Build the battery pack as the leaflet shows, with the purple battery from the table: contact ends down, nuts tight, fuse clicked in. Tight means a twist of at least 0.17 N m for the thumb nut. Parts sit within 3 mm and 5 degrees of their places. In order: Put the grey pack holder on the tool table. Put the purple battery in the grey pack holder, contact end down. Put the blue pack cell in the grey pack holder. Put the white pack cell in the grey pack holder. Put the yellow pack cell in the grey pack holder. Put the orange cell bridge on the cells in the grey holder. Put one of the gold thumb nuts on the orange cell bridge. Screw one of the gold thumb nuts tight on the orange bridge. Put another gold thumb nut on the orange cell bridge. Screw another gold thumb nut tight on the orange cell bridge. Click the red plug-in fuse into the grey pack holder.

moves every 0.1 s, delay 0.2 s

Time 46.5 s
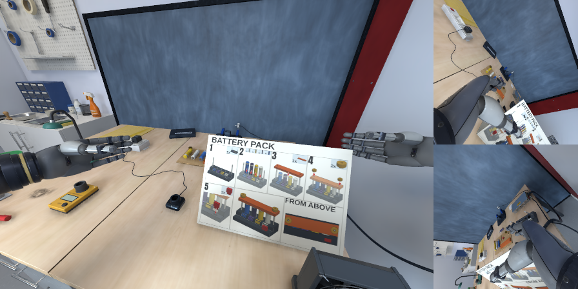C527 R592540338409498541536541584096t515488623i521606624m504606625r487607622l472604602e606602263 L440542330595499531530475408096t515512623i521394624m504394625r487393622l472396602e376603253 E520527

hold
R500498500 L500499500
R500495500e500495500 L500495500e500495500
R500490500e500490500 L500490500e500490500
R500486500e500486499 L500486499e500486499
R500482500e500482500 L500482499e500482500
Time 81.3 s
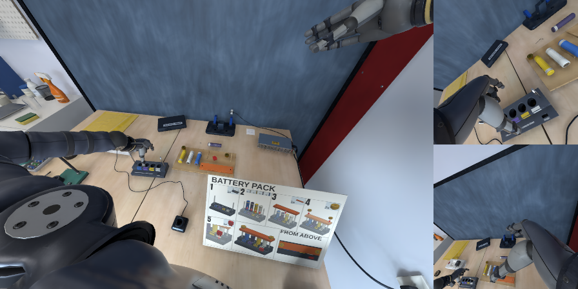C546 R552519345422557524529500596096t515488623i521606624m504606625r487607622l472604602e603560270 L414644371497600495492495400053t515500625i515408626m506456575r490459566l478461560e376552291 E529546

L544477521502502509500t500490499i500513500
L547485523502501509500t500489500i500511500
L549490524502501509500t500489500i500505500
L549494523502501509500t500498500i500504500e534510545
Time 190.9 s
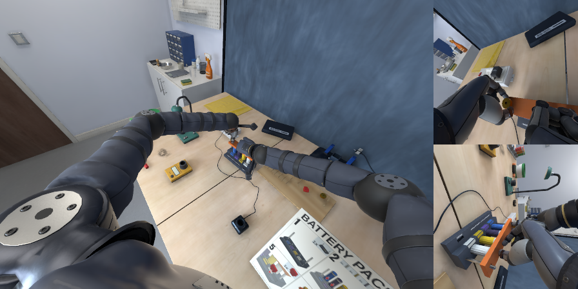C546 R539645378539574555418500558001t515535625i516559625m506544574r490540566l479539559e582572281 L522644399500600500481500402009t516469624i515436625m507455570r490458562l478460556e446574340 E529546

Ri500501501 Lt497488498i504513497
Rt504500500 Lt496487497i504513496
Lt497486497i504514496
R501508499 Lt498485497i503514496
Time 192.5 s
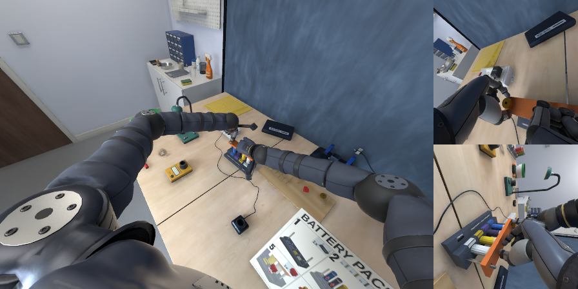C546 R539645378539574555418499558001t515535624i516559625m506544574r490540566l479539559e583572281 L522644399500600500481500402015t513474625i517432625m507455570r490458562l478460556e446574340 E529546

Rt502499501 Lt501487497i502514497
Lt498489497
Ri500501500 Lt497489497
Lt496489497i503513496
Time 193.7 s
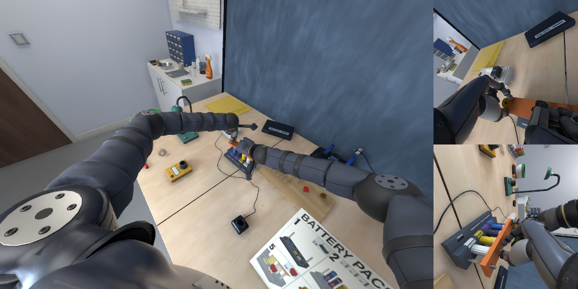C546 R539645378539574556418499558001t515535624i516559625m506544574r490540566l479539559e583572282 L522644398500600500481500402001t503466624i527444625m507455570r490458562l478460556e446574340 E529546

Lt496503499i503494500
Rt502499500 Lt503506499i497493500
Lt511508500i490492500
Lt516507500i486493500
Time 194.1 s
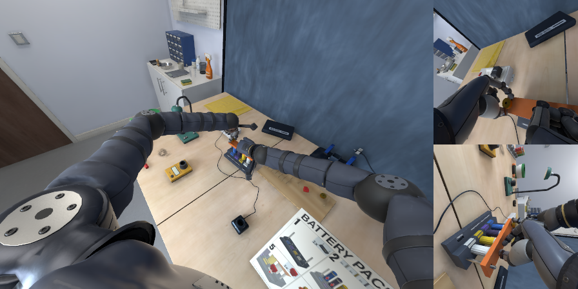C546 R539645378539574555418499558001t515535624i516559625m506544574r490540566l479539559e583572281 L522644399500600500481500402005t499467624i531439625m507455570r490458562l478460556e446574340 E529546

Lt513503500i489498500
Lt507496499i494504499
Lt502489498i499511498
Lt501486497i502514497
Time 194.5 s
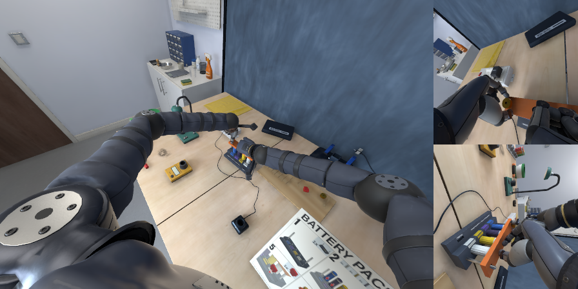C546 R539645378539574556418499558002t515534624i516559625m506544574r490540566l479539559e583572281 L522644398500600500481500402015t515474624i516433625m507455570r490458562l478460556e446574340 E529546

Lt498489498i502514497
Lt497490498
Lt496489497i503513496
Ri500502501 Li505514496
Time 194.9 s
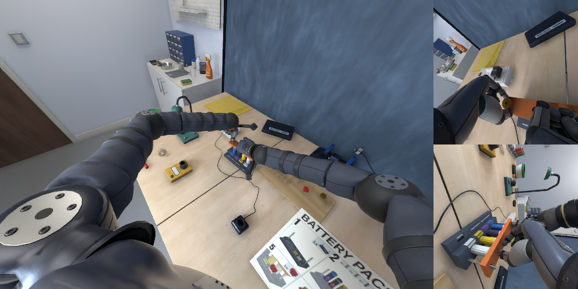C546 R539645378538574556418499558002t515534624i516559625m506544574r490540566l479539559e583572281 L522644399500600500481500402009t515469624i515436625m507455570r490458562l478460556e446574340 E529546

Lt497487497i505514496
Rt502500501 Lt497486497i504514496
Lt498485498i502514496
Lt500485498i501514496
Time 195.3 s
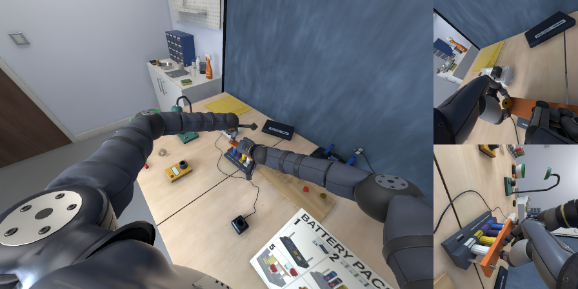C546 R539645378538574556418499558002t515534624i516559626m506544574r490540566l479539559e583572281 L522644398500600500481500402007t509469624i521438625m507455570r490458562l478460556e447574340 E529546

Li500513496
Ri500501500 Lt497498500i503501500
Lt496501500i505498500
Lt496502500i504497500
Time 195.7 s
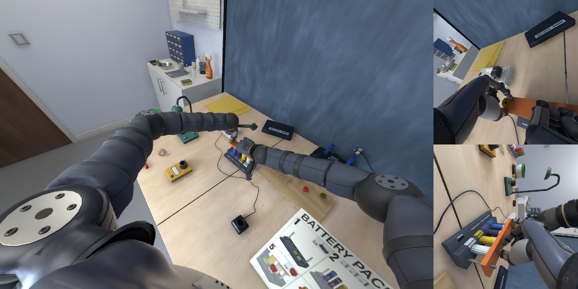C546 R539645378539574555418499558001t515535625i516559626m506544574r490540566l479539559e583572282 L522644398500600500481500402001t502465624i527443625m507455570r490458562l478460556e446574340 E529546

Rt502499500 Lt501504500i500495500
Lt508507500i492492500
Rt502499500 Lt514508500i486492500
Lt515506500i487495500
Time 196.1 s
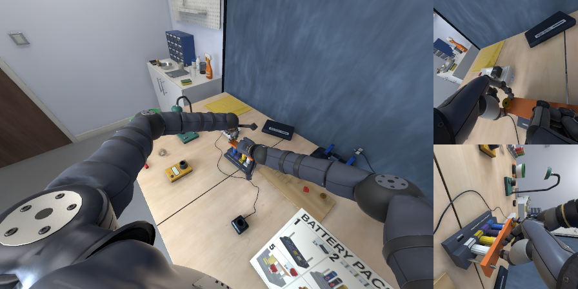C546 R539645378539574555418499558001t515535625i516559626m506544574r490540566l479539559e583572281 L522644399500600500481500402006t500468624i530438625m507455570r490458562l478460556e446574340 E529546

Lt509500499i492502500
Lt504492498i498509499
Lt501486498i501514498
Lt498488498i502513497
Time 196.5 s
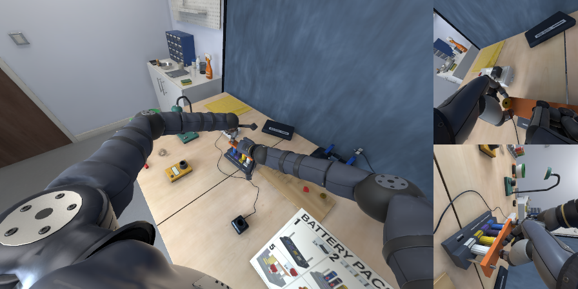C546 R539645378539574556418499558001t515535624i516559625m506544574r490540566l479539559e583572281 L522644398500600500481500402014t516473624i515434625m507455570r490458562l478460556e446574340 E529546

Li502513497
L500502501t497489497i503513496
Lt497488497i504513496
Lt497487497i505513496
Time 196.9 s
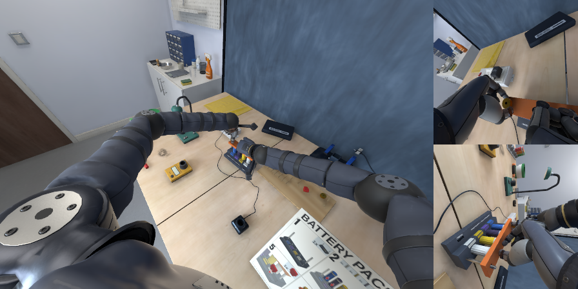C546 R539645378539574556418499558001t515535624i516559625m506544574r490540566l479539559e583572281 L522644399500600500481500402009t515470624i515436626m507455570r490458562l478460556e446574340 E529546

Lt497486497i505514496
Lt497485497
Rt502499500 Lt499484498i501514496
Lt501485498i500513496
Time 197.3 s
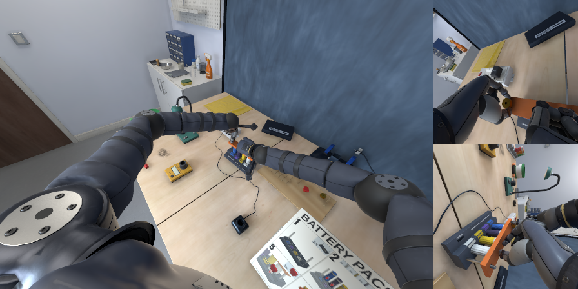C546 R539645378539574556418499558001t515535624i516559625m506544574r490540566l479539559e583572281 L522644398500600500481500402006t508469624i523439625m507455570r490458562l478460556e447574340 E529546

Lt497497500i504502500
Lt496500500i504498501
Lt496502500i505496501
Lt499503500i502495500
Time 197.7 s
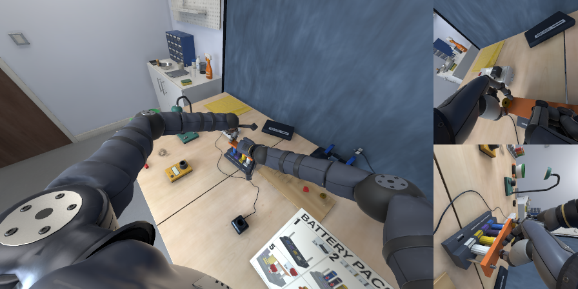C546 R539645378539574556418499558002t515534624i516559625m506544574r490540566l479539559e583572281 L522644398500600500481500402002t501466624i529443625m507455570r490458562l478460556e447574340 E529546

Lt505506500i495493500
Lt512508500i488492500
Lt515507500i485494500
Lt512502499i490499499
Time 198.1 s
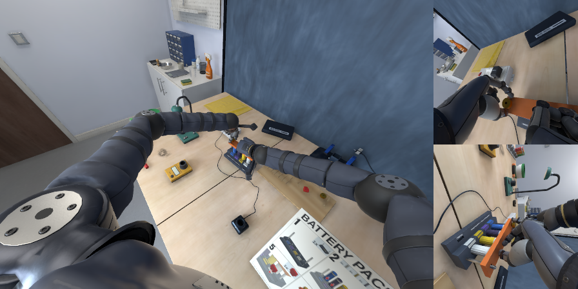C546 R539645378538574556418499558002t515534624i516559625m506544574r490540566l479539559e583572281 L521644399500600500481500402009t503470625i528436626m507455570r490458562l478460556e446574340 E529546

Rt502500500 Lt506495499i496506499
Lt502488498i500512498
Lt501486497i502514497
Lt497489498i502513497
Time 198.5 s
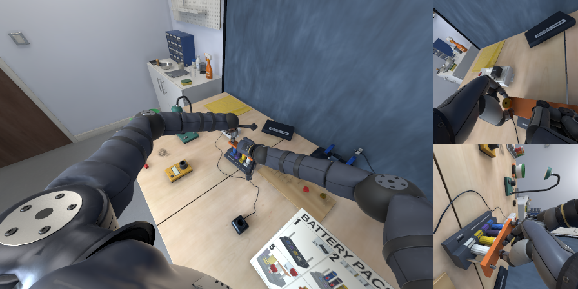C546 R539645378538574556418499558002t515534624i516559625m506544574r490540566l479539559e583572281 L522644399500600500481500402011t516471624i515434625m507455570r490458562l478460556e446574340 E529546

hold
Lt496489497i503513496
Lt496488497i504513496
Lt496487497i505514496
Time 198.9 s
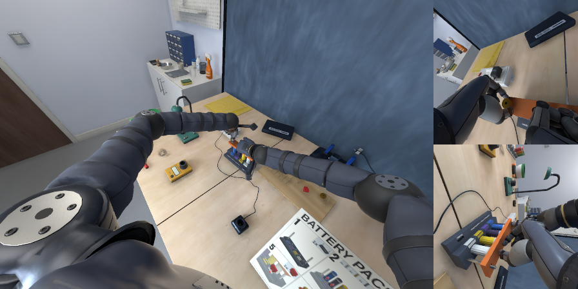C546 R539645378538574556418499558002t515534624i516559625m506544574r490540566l479539559e583572281 L522644399500600500481500402008t515469624i516436626m507455570r490458562l478460556e446574340 E529546

Rt502501501 Lt496486497i504514496
Lt498485497i503514496
Lt499485498i501514497
Rt502500500 Lt501485498i499513497
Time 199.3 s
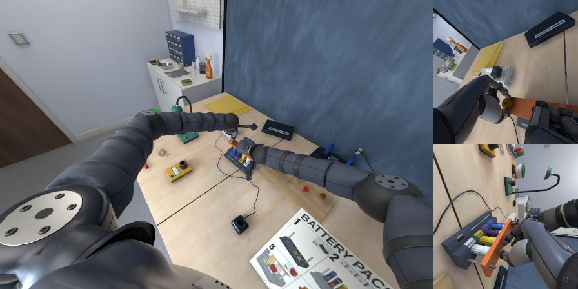C546 R539645378538574556418499558001t515535625i516559626m506544574r490540566l479539559e583572281 L522644398500600500481500402005t508468624i524440625m507455570r490458562l478460556e446574340 E529546

Lt495498500i503500500
Rt502499500i501500500 Lt494501500i505496500
Lt496502499i504495500
Lt502505499i499493500
